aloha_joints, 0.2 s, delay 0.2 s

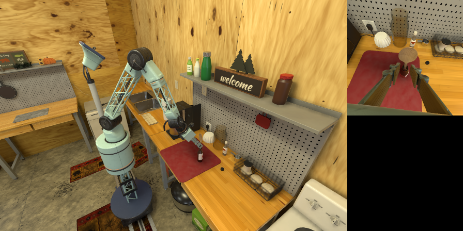R joints 52 34 125 -82 -25 39, 593 -494 1152, 56 -4 -83, -8 -100 0, 40. Torso joints 311. Base. Camera -47 -1288 2033, 41 76 -51, 86 -50 -6
[0.909, 0.588, 2.188, -1.433, -0.435, 0.681, 0.22, 0.311, 0.000, 0.000, 0.000]

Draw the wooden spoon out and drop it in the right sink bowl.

[0.945, 0.612, 2.235, -1.229, -0.559, 0.443, 0.22, 0.311, 0.000, 0.000, 0.000]
